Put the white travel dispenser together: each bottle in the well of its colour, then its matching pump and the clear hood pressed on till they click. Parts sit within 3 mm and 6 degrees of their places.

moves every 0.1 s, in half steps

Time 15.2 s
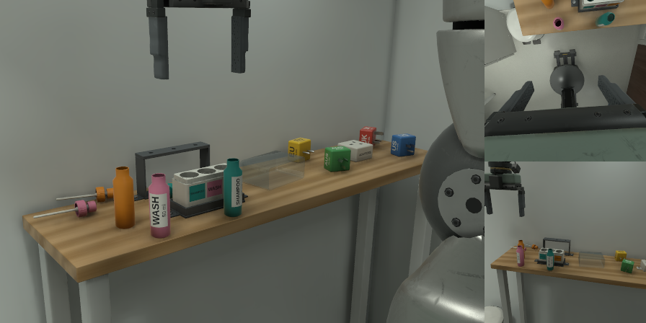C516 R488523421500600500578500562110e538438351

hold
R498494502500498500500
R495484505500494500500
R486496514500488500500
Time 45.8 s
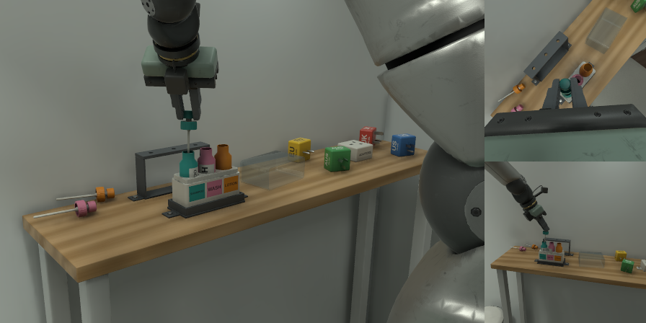C516 R479547470506584554599501489017e504452366

R499548492
R499534494
R500520496
R500510498
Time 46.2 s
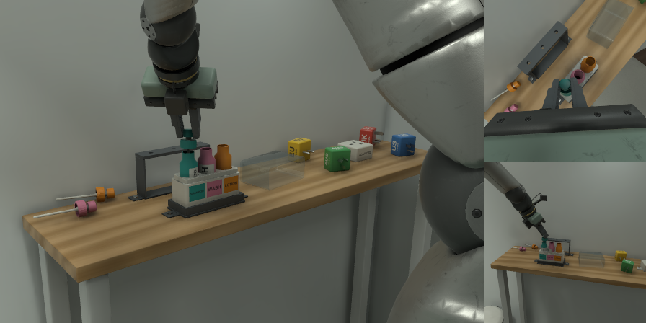C516 R479554469506584554599501489017e500454367

hold
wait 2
R500502500
R500506500
R500506498
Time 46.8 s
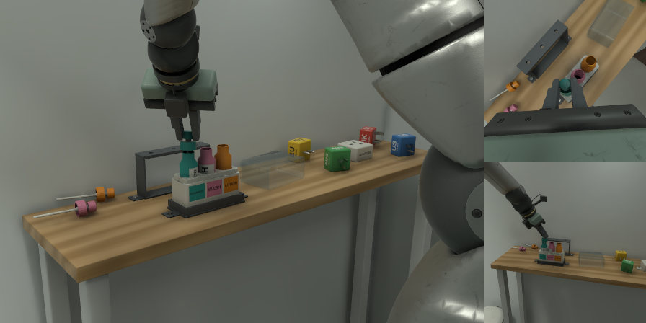C516 R478555469506584554599501489017e500454367

R500504498
R500502496
R501502494
R499500494
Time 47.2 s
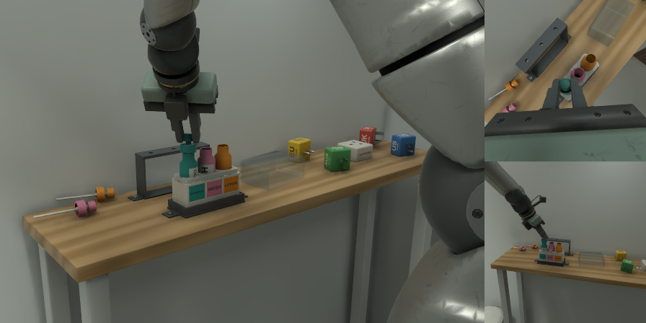C516 R478555469505584554599501489017e500454366

R498502496
R500504496504500498500
R500504496510500497500
R500504498519500496500
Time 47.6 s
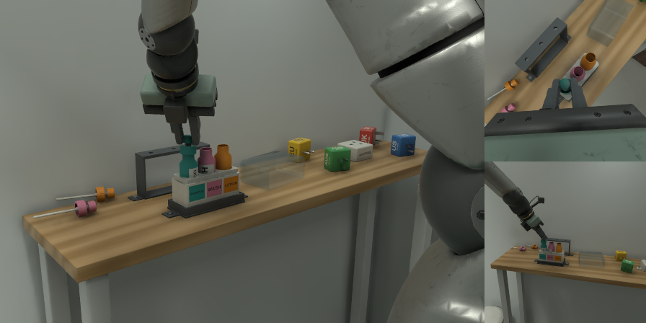C516 R478556468506582558599500489017e497455364

R500504500523500497500
R498500502516500498500
hold
hold
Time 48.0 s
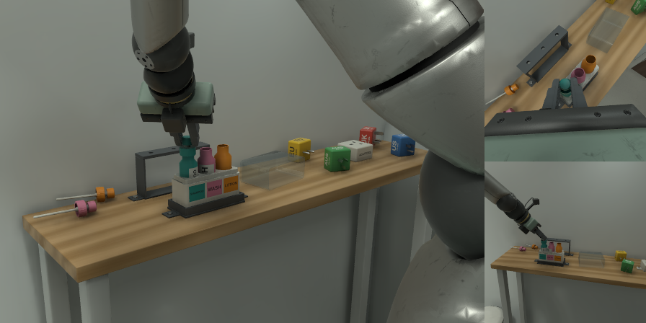C516 R478556468508575566599500489017e489459358

hold
R500510500
R500518500
R500522500
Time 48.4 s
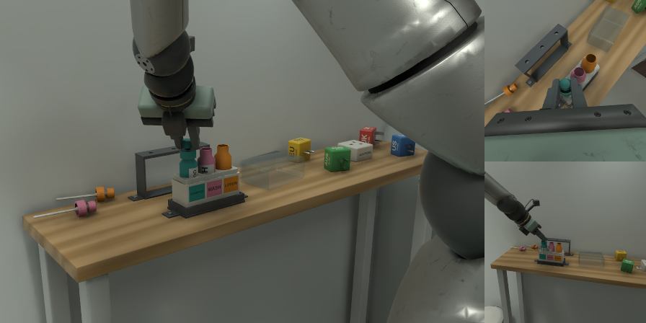C516 R478558468508575566599500489017e488460358

R500524498
R500524498
R500522498
R500512498
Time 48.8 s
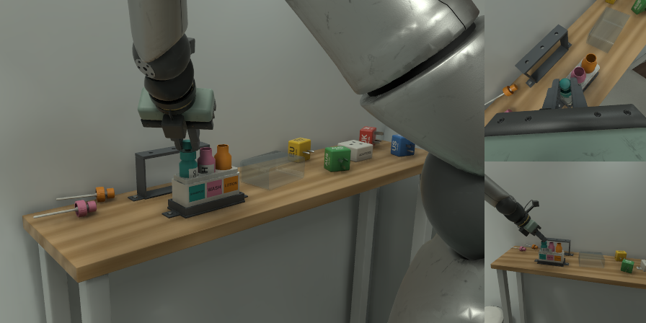C516 R478558468507573568599500489017e487461357

R500500500
R500492500
R502484500498500502500
R500486500
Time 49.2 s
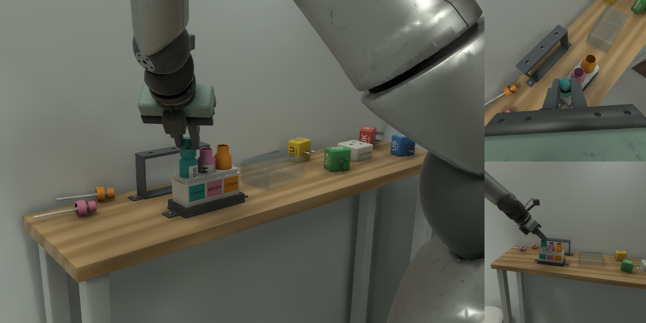C516 R478557468507575566599500489017e489459358

hold
hold
hold
R500506498
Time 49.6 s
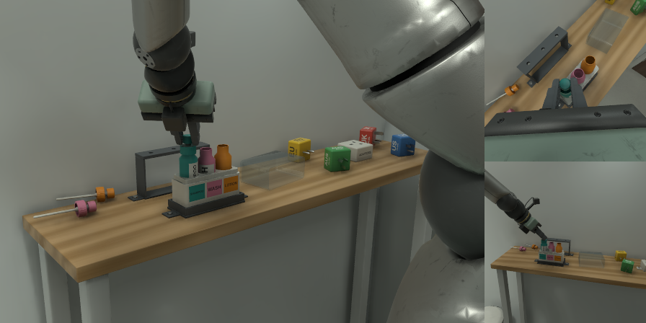C516 R478556468507575566599500489017e490459358

R500512498
R500512500
R500506500500500500510
R500502500500500500509
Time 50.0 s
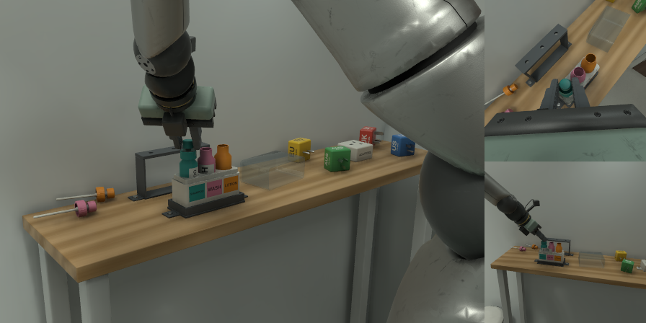C516 R478558468507574566599501489027e488460358

hold
hold
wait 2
R499488488
R495478475500502504500
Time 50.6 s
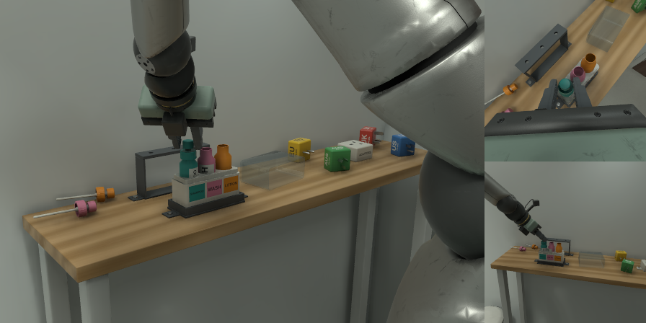C516 R478557467507574566599500488026e489459357

R481478459498514520500
R463490451498526536500
R438514461494536548500
R418536480491542555485
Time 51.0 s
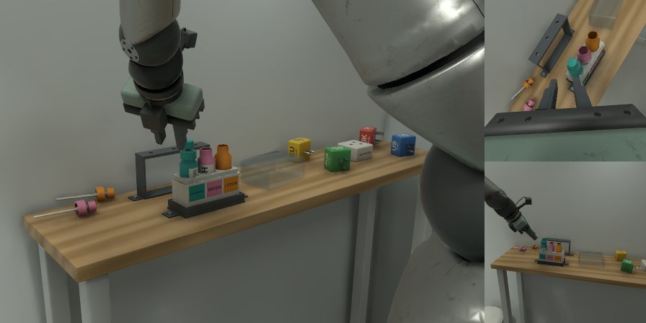C516 R472555458502576565595519475026e491457351

R407546503490542555500
R404546515488542555500
R404546529486542553500
R405548537486540549500
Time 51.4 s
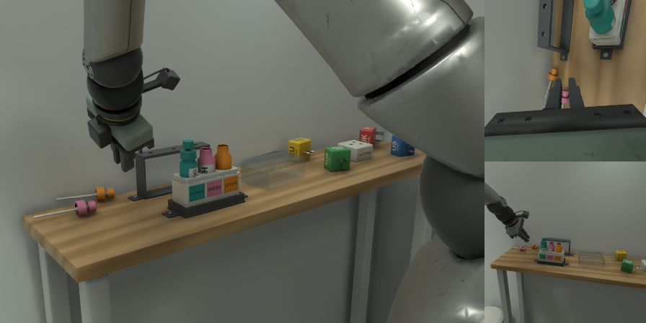C516 R450565461488580559562552441011e484464359

R415548538487534543500
R429544540488528535500
R454536533491518525500
R475526521494510513500
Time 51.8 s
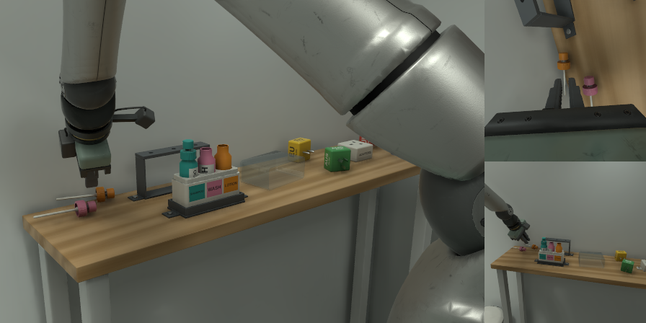C516 R434575469480581555532559426011e479474371

R493512511497504506500
hold
hold
hold
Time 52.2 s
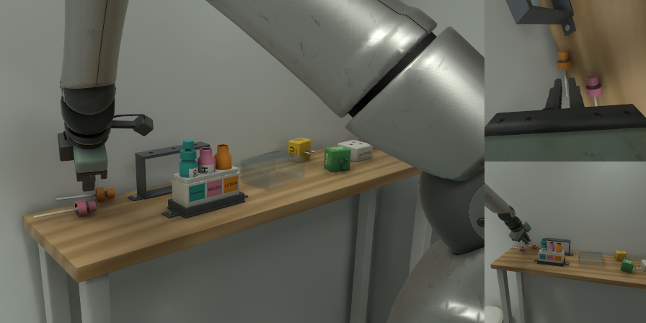C516 R433577470479581555529559424011e479476373

R497516510
R493530521
R491536525500498500500
R491532521
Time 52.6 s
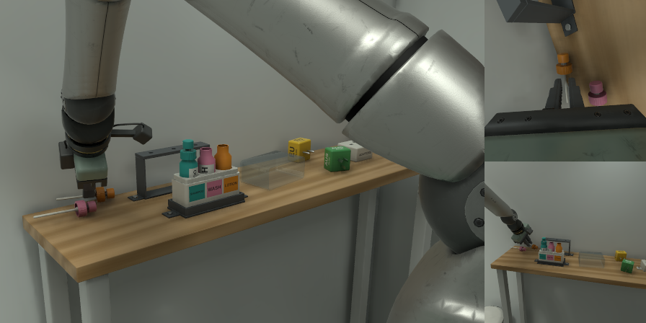C516 R432582474479581555530559425011e477480377

R494522513
R497510508
hold
hold
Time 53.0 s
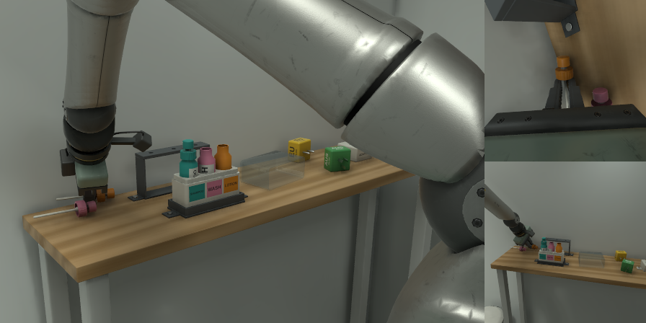C516 R431585476478581554530559425011e477483379

R500500498500500500489
hold
hold
hold
hold
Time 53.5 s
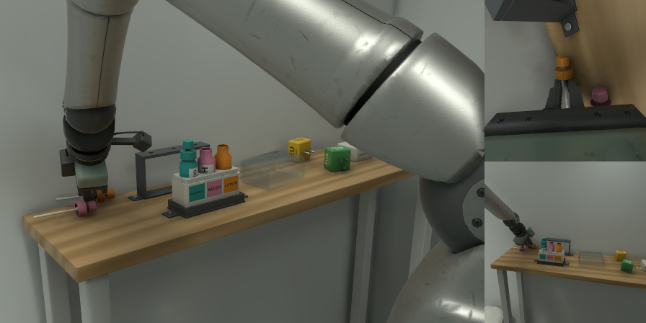C516 R431585476478581554530559425011e477483379

hold
hold
hold
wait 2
R500486500
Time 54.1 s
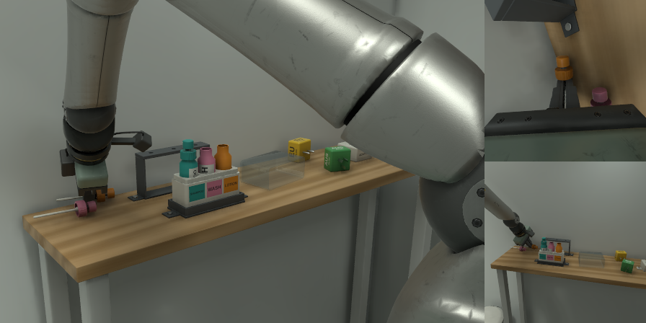C516 R431585475478581554530559425002e477483379

R503472494496500498500
R510464469487500494500
R517466442477500491500
R526474416471500489500
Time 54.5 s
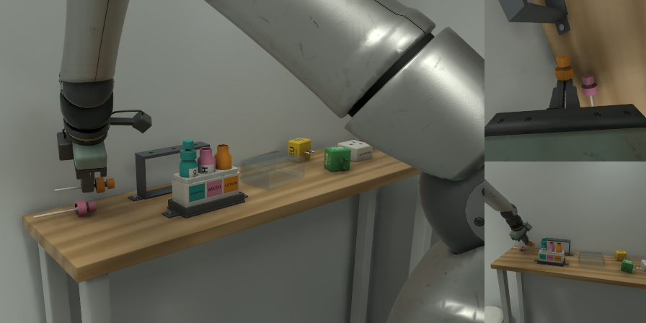C516 R434577467482588544532548418002e479477375

R530486401467500486500
R533496393463502486500
R533500391463502486500
R533504393463500486500
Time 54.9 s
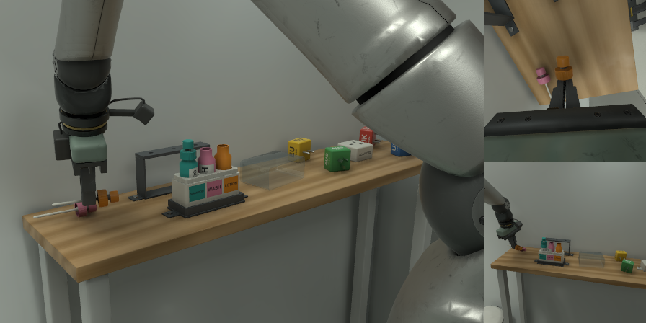C516 R441576443492598520535522409002e483468368

R530510399465500486500
R524526418469500486500
R517536444477500489500
R509536473487500494500
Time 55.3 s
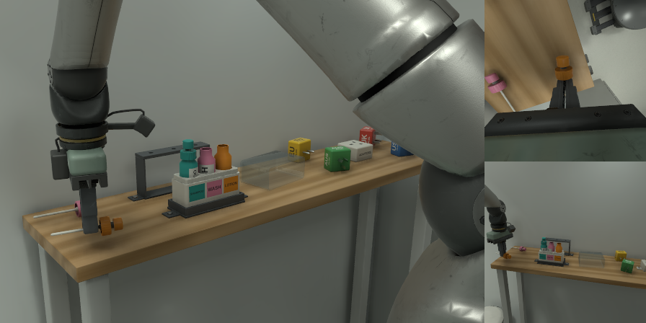C516 R445582428500600501536501407002e484467367

R503526492
R500516500
R500508500500500500520
hold
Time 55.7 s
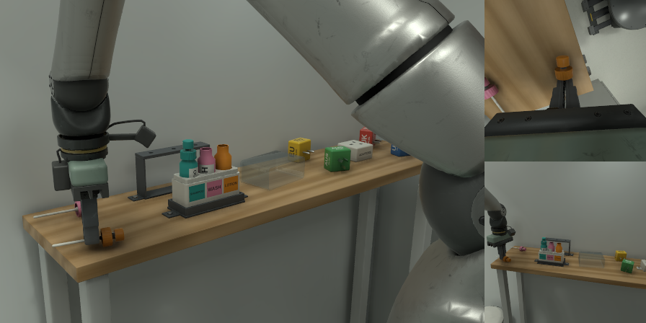C516 R446585428500600500536500407017e482469368

hold
hold
hold
hold
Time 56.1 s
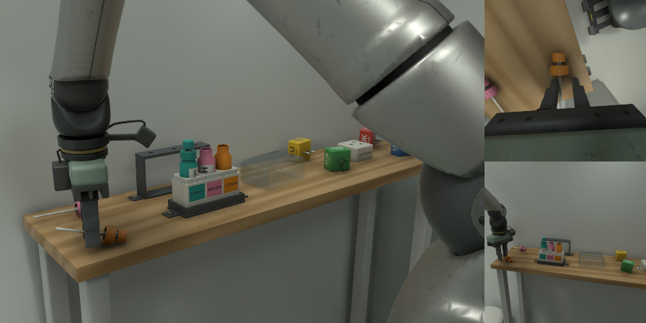C516 R446585428500600500536500407022e482469368

hold
hold
hold
hold
R498488500500500504500
